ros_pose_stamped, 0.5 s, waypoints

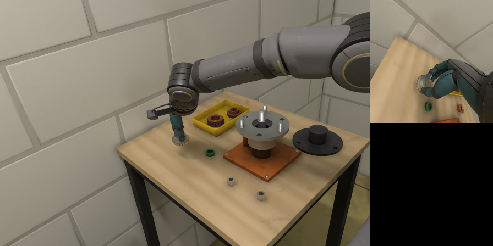R 603 180 79, 0 0 -100, 87 -49 0, 24, tips 13 20 104, 20 57 105, 5 57 105. Base. Camera 67 562 504, 69 -52 -51, -65 -75 -12
pose: {position: {x: 0.6030, y: 0.1798, z: 0.0794}, orientation: {x: 0.862, y: 0.507, z: 0.003, w: 0.000}}
gripper: {position: 0.0238}
thumb: {thumb_x: 0.0129, thumb_y: 0.0205, thumb_z: 0.1043}
index: {index_x: 0.0202, index_y: 0.0568, index_z: 0.1052}
middle: {middle_x: 0.0048, middle_y: 0.0569, middle_z: 0.1054}
base: {forward: 0.0000, left: 0.0000, turn_left: 0.000}

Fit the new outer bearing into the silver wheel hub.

pose: {position: {x: 0.4649, y: 0.0555, z: 0.1836}, orientation: {x: 0.866, y: 0.500, z: 0.000, w: 0.000}}
gripper: {position: 0.0093}
thumb: {thumb_x: 0.0143, thumb_y: 0.0385, thumb_z: 0.0993}
index: {index_x: 0.0191, index_y: 0.0490, index_z: 0.1030}
middle: {middle_x: 0.0046, middle_y: 0.0473, middle_z: 0.1021}
base: {forward: 0.0000, left: 0.0001, turn_left: 0.000}
